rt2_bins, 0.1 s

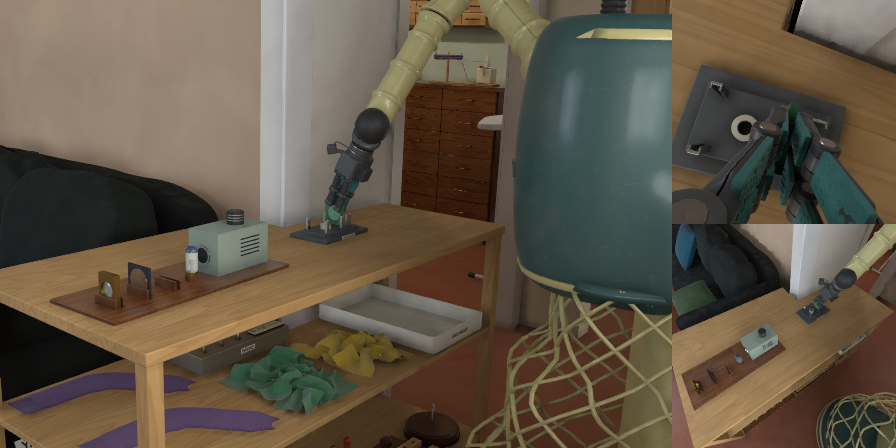R 622 -443 827, 40 -19 -90, -43 -90 0, 6. Base. Camera 282 1478 1230, 17 -96 -23, -98 -18 3

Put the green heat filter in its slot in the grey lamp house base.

0 128 128 127 128 128 128 254 128 128 128
